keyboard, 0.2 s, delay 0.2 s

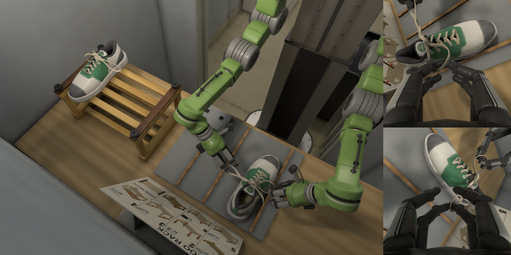R 93 909 365, 53 77 -36, 20 -53 -83, 23, tips 18 -20 147, 18 19 147, -18 8 146, -18 -2 141. L 242 916 258, -43 86 26, 82 26 51, 0, tips 18 2 143, 18 -9 144, -18 -19 146, -18 20 146. Base. Camera 1024, -4 87 49, 100 4 0

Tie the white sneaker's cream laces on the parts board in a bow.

L> q1
